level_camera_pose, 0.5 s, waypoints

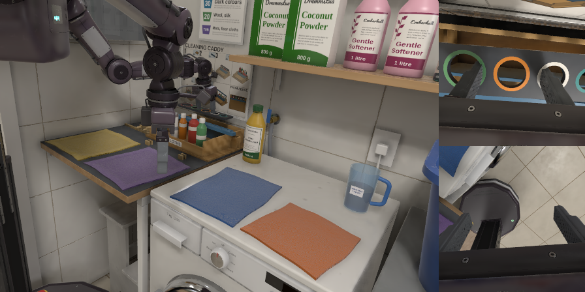R -108 277 648, 0 100 0, 19 0 -98, 110. L -33 346 1385, 14 97 18, 79 1 -62, 73. Base. Camera 1321, 3 35 94, 100 -8 0
R473569412500600500519500402110 L492586596514597518579501438073 B500500500

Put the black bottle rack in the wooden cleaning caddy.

L502592591515597518578500437067
